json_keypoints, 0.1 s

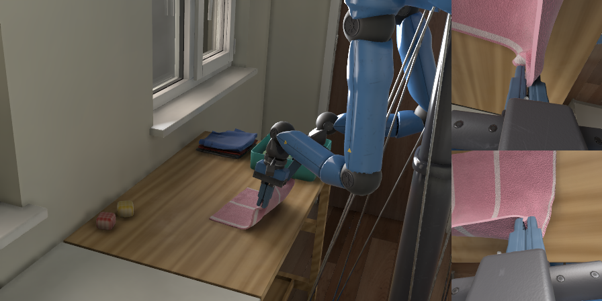R 338 -109 107, 46 24 -86, 12 -97 -21, 4. L 340 107 104, 14 17 -97, -99 0 -14, 7. Base. Camera -154 1469 875, 39 -84 -39, -90 -43 4
{"right": {"points": [283.4, -138.7, 210.1, 337.0, -97.8, 110.0, 339.8, -121.1, 104.9]}, "left": {"points": [323.7, 85.7, 221.4, 327.0, 106.6, 102.5, 353.7, 106.8, 106.4]}, "base": [0.0, 0.0, 0.000]}

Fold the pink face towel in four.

{"right": {"points": [279.6, -139.5, 207.5, 332.9, -100.0, 107.0, 335.2, -119.3, 102.6]}, "left": {"points": [318.7, 86.3, 219.3, 322.5, 107.0, 100.5, 347.6, 107.1, 104.0]}, "base": [0.0, 0.2, 0.000]}
